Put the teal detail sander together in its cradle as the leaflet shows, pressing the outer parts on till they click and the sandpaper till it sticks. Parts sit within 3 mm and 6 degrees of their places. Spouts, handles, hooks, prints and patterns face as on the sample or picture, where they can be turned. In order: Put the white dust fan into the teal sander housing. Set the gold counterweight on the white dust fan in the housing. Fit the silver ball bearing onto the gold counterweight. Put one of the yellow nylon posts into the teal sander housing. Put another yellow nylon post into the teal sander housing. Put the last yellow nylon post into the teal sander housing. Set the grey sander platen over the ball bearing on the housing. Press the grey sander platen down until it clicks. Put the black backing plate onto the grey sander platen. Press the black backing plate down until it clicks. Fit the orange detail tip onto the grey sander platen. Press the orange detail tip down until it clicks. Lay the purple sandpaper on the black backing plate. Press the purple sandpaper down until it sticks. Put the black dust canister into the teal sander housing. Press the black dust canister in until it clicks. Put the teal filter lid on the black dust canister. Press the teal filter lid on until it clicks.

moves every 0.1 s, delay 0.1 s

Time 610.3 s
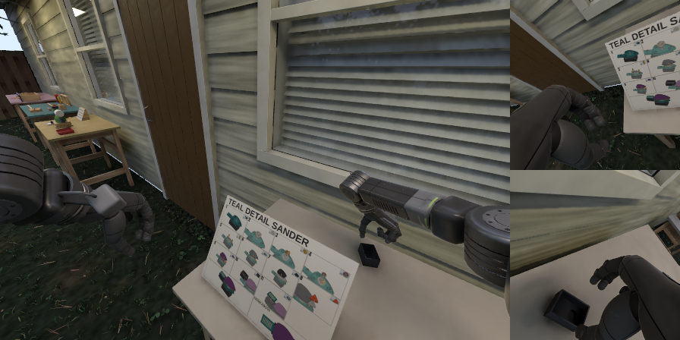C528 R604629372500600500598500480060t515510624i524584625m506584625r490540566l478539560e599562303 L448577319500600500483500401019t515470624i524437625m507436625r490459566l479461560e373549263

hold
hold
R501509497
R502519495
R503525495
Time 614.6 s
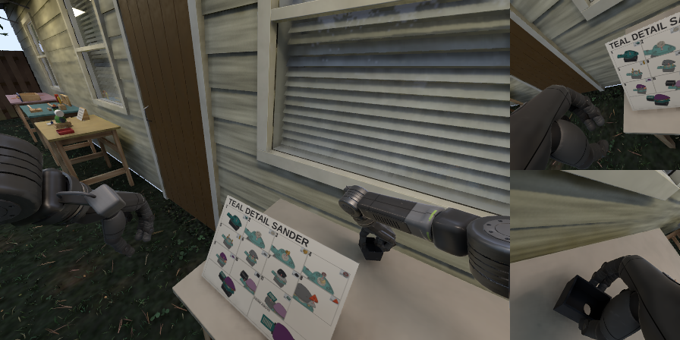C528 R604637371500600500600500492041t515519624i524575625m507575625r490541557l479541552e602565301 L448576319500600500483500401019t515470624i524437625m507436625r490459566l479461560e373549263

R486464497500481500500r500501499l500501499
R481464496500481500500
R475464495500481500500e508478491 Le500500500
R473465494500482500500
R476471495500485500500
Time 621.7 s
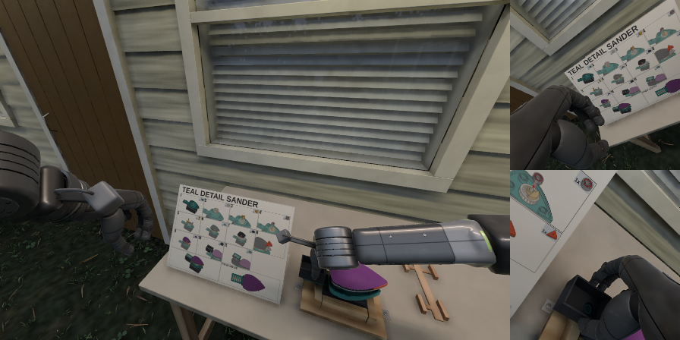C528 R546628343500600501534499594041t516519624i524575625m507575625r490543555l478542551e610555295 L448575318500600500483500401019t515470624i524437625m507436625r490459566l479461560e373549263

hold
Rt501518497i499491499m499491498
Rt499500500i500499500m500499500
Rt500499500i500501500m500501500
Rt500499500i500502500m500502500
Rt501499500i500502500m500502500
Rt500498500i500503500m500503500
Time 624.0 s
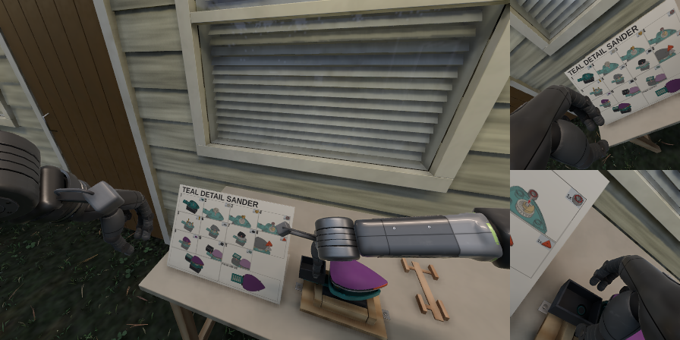C528 R546622343500600500535500594056t515511625i523582625m507582626r490541566l479539560e610553295 L448575318500600500483500401019t515470624i524437625m507436625r490459566l479461560e373549263

R500500500t500506500i500494500m499494500
R500500501t500511500i500489500m499488500
Rt500512500i500488500m500487500
Rt500511500i500488500m500487500
R500500499t500510500i500489500m500494500
Rt500509500i500495500m500494500
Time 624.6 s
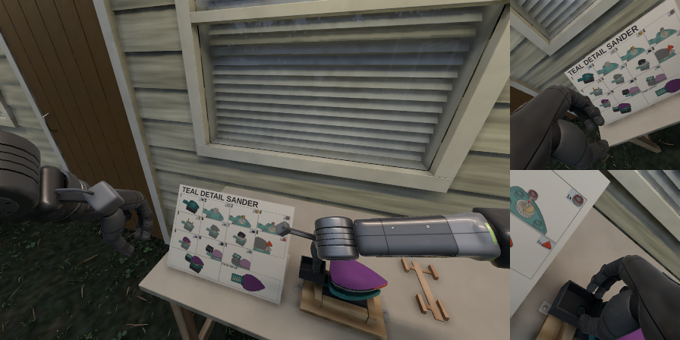C528 R546622343500600500535500594028t515524625i524567626m506566626r490541566l479539560e610553295 L448575318500600500483500401019t515470624i524437625m507436625r490459566l479461560e373549263

Rt500504500i500496500m500496500
Rt500500499i500499500m500499500
Rt500506498i500495499m500496498l500500499
Rt500502500i500499500m500499500l501500500
Rt500504499i500498499m500497499
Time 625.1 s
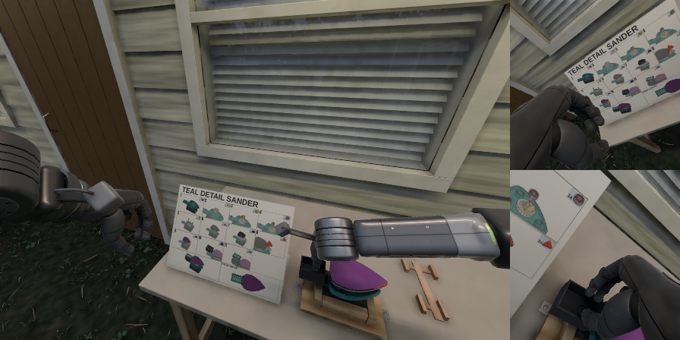C528 R546622343500600500535500594014t515532624i524561625m506561625r490541566l478539559e610553295 L448575318500600500483500401019t515470624i524437625m507436625r490459566l479461560e373549263

Rt501509497i499496498m500495498r500500498l500501498
R501502499t500499500i500501500m500501500r500500501l500501500
R501506499l500500501
R501508499e499502501
R501509499t499498501e499500501
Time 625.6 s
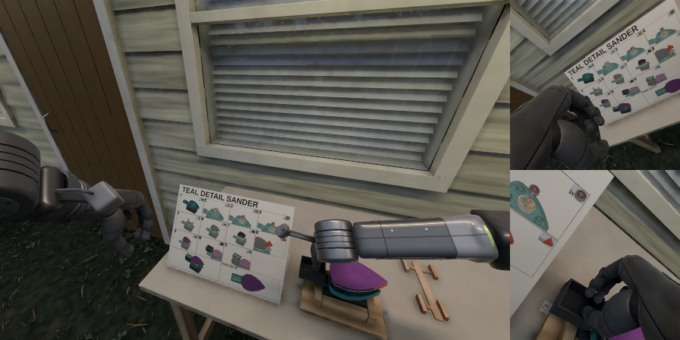C528 R546624343500600500535500594013t516533623i523561625m506561625r490541566l479539559e610554295 L448576318500600500483500401019t515470624i524437625m507436625r490459566l479461560e373549263

R502510498e501503500
R503514496t500503500i500499500m500499500r500500499l500500499e502508500
R503516496t501505499i500497500m500499500r500500497l500500497e500509501
R503517496t500501500i500498500l501500497
R503516495t500497501i500501500m500503502r500500497
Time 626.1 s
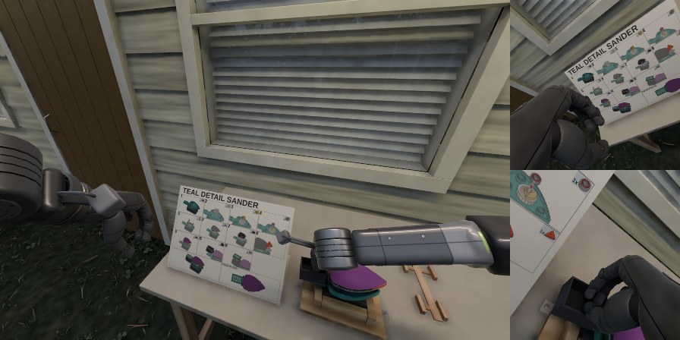C528 R547627344501600502535498594001t516541622i523558625m506555622r490541565l479539558e610556296 L448576319500600500483500401019t515470624i524437625m507436625r490459566l479461560e374549264

R503514495t499495501m500504503r500500497l501500497
R502507497m500505503l500501498
R500499498t499494502i500502501
R499490500t499493502r500501500l500501501
R499481501r500500501l500500502
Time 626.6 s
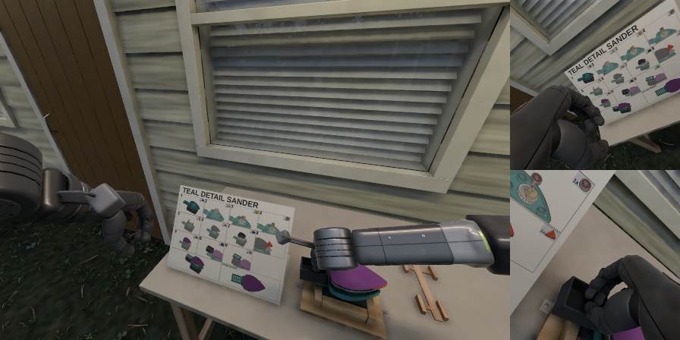C528 R547627343501600501535499594003t515540622i523559625m506557623r490540561l479540555e610555296 L448576319500600500483500401019t515470624i524437625m507436625r490459566l479461560e373549263

R500475501t500496501r500500502
R500477499t500497501i501501500m500502501r500499504l500499503e502487497
R500485499e501491497
Re501496499
Ri500501500l500500501
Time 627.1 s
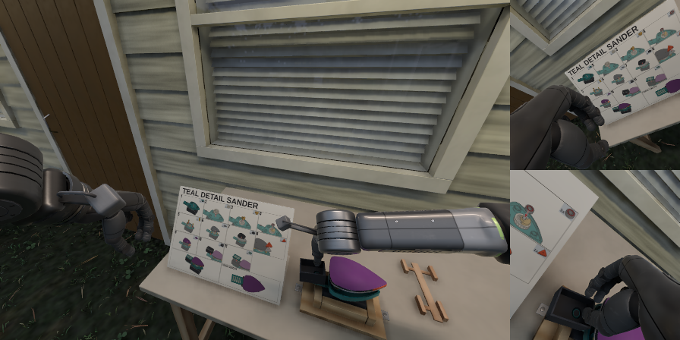C528 R546618343500600500535500594013t515533624i524561625m506561625r491540565l479539559e610551295 L448576319500600500483500401019t515470624i524437625m507436625r490459566l479461560e373549263

hold
hold
Rt500495500i500505500m500505500
Rt500489500i500511500m500511500
Rt500484500i500515500m500515500
Rt500482500i500517500m500517500
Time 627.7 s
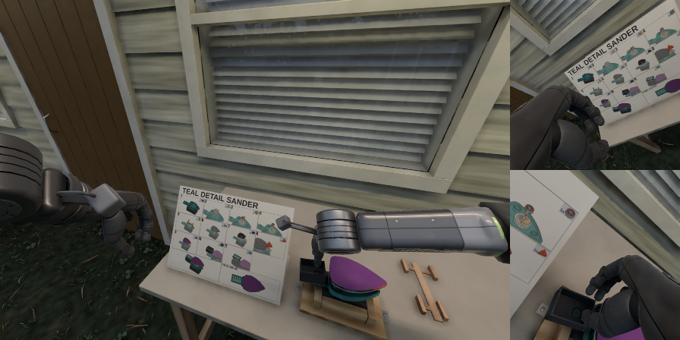C528 R546618343500600500535500594023t515528625i524566625m506566625r490540566l479539559e610551294 L448576319500600500483500401019t515470624i524437625m507436625r490459566l479461560e373549263

Rt500486500i500513500m500513500
hold
hold
hold
hold
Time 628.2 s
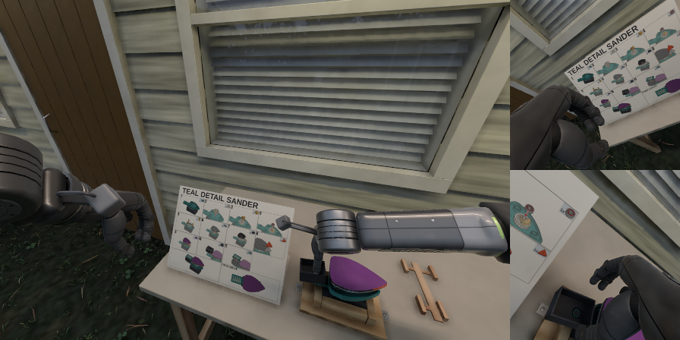C528 R546618343500600500535500594060t515509625i524584625m506584625r490540566l479539559e610551294 L448576319500600500483500401019t515470624i524437625m507436625r490459566l479461560e373549263

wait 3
R501503499500497499500
R502508499499494498500
R503512498498491497500
R503513499498491497500
R503513499499494498500
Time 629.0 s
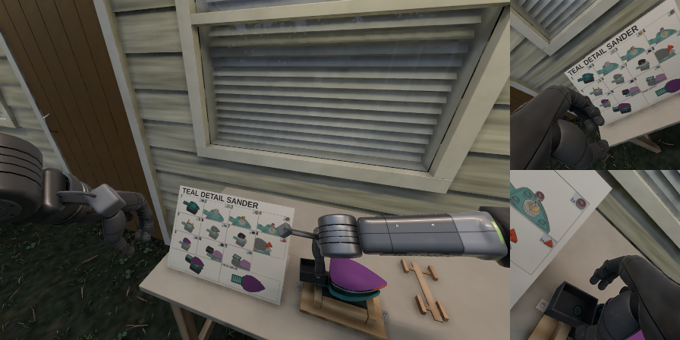C528 R547622343504600498526501597060t515509625i524584625m506584625r490540566l479539559e611552294 L448576319500600500483500401019t515470624i524437625m507436625r490459566l479461560e373549263

R502512499500497499500
R501512499
R500512499e496503503
R500508499500500500500e498501502
hold
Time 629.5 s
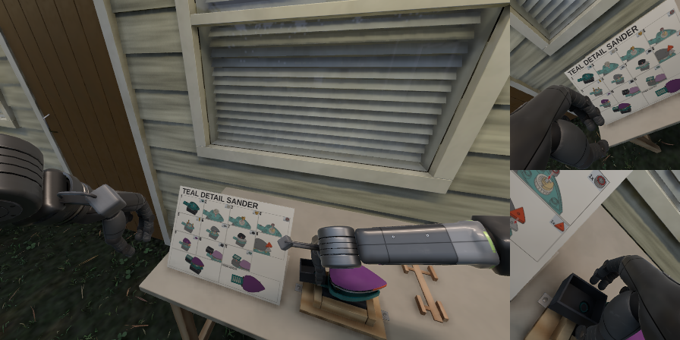C528 R547629343505600498522501598060t515509625i524584625m506584625r490540566l479539559e611555295 L448577319500600500483500401019t515470624i524437625m507436625r490459566l479461560e373549263

R500500499
hold
hold
Rt500505500i500495500m500495500
hold
Ri500495500m500495500
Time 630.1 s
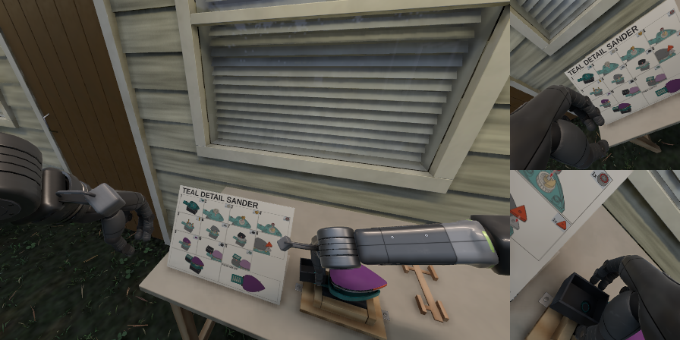C528 R547629343505600498522501598056t515511625i524582625m506582625r490540566l479539559e611555295 L448576319500600500483500401019t515470624i524437625m507436625r490459566l479461560e373549263

Rt500504500i500495500m500495500
Rt500504500i500495500m500495500
Rt500504500i500495500m500495500
Rt500504500i500495500m500495500
Rt501506499i499497500m500497499
